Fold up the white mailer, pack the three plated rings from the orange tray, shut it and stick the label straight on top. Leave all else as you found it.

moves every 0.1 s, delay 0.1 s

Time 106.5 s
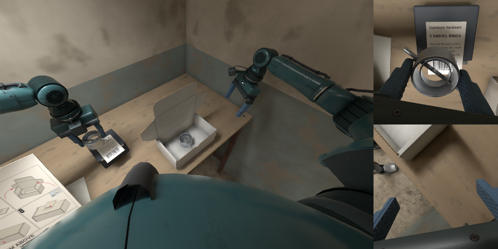C551 R549615369470595493479500598110e600564306 L422613321501600501587499550062e378533265

L556487482500518501500e514490519
L556489480501518500500e519489522
L557491479501519500500
L557495480500520500500
L558498484500521500500
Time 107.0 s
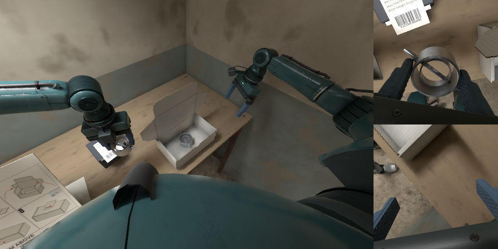C551 R549615369470595493479500598110e600564306 L451607311501600502598499518062e388529277

L558507491500522500500
L557513501501522500500
L553520514501521500500e550513531
L548525524501518500500e549516526
Re500498500 L539529533501515500500e546521520
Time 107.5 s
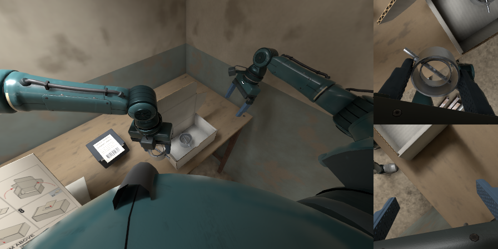C551 R549615369470595493479500598110e600564306 L480615314501600503598500481062e411535293

L531532537501512500500
L520530534501507500500
L511524526
L504513515
L500505506
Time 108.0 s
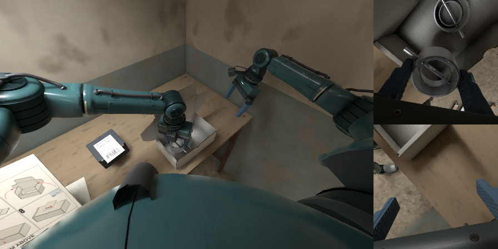C551 R549616369470595493479500598110e600564306 L490629328501600503595500470062e426545297

hold
L499499500500500500500
L499501501
L497509505
L495521508
L495532508
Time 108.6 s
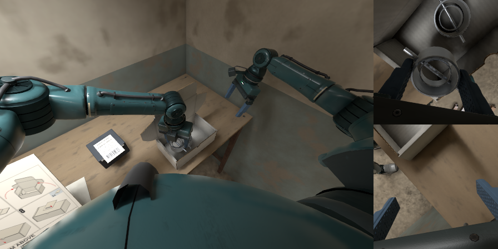C551 R549616369470595493479500598110e600564306 L489632329501600503595500470062e427549297

L497538505e510521498
L499535503
L499526501
L500517500
L500510500
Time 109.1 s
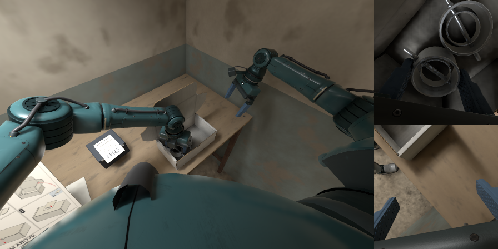C551 R549616369470595493479500598110e600564306 L488649331501600503595500470062e431558296

L500504500
L500503499
hold
hold
L500502499500500500510
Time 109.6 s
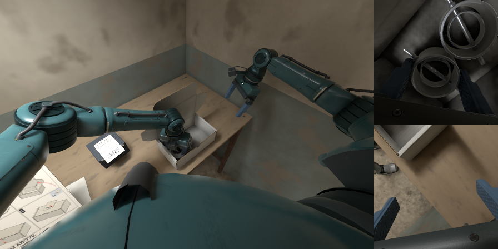C551 R549616369470595493479500598110e600564306 L488650331501600504595500469062e431558296

L500502499500500500506
L500501499
L500495500
L500479500
L500462498
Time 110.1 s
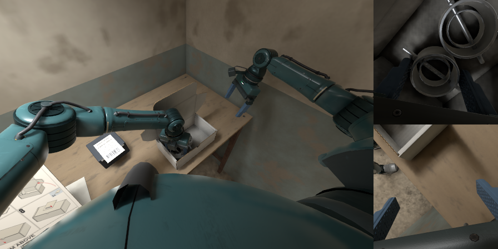C551 R549616369470595493479500598110e600564306 L488647331501600504595500469068e430557296

L500450492e486466505
L497448484500499500503
L485458473500496501500
L471470465500491501500
L458480465501487501500
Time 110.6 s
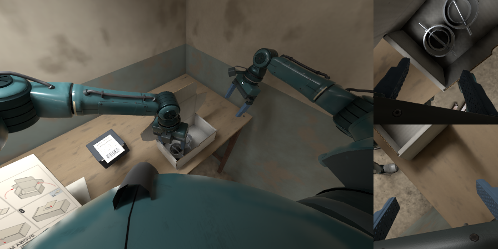C551 R549616369470595493479500598110e600564306 L482624321500600505597501475071e416541295

Re500500500 L451483471502484502500e453480480
L446486479502483502500e455481476
L443486485502482501500e453483470
L440487491502483501500e455486466
L440487496502483502500
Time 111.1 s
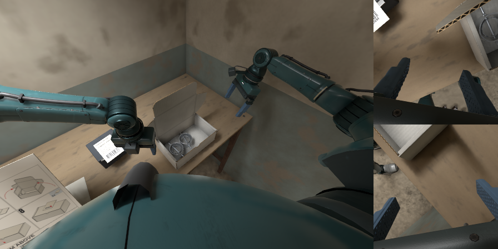C551 R549616369470595493479500598110e600564306 L455616311497600509600503505071e392532281

L441487501501484502500
L440487504501484502503
L440488505502485501500
L441488507502485501500e476494463
L441489508502485502500e482495468
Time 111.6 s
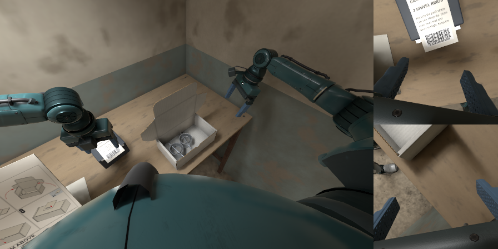C551 R549616369470595493479500598110e600564306 L424610313492599510594504533074e375529261

L441490510502484502500e486497472
L440491509502484502500e488499474
L441492509502485501500e490500476
L441493509503485501500
L440495508503485502500
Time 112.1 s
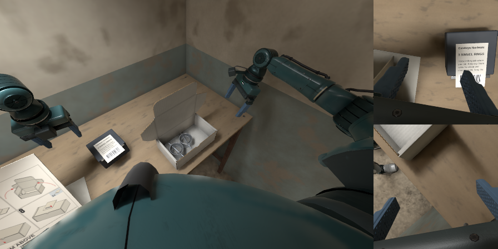C551 R549615369470595493479500598110e600564306 L393605318487598511582505558074e369528248

L440497506502484502500
L440499504502484502500
L440501502503484502500e497503491
L440503499503484502500e498501494
L441507494502484501500e498504494
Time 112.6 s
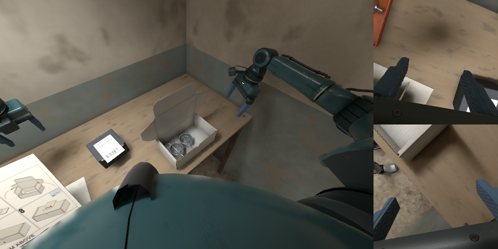C551 R549616369470595494479500598110e600564306 L361605320481598510561504579074e367530242

L442511490502484501500e499505495
L445515485503484502500
L447518480503484502500
L452522474502485502500
L457527469502486502500
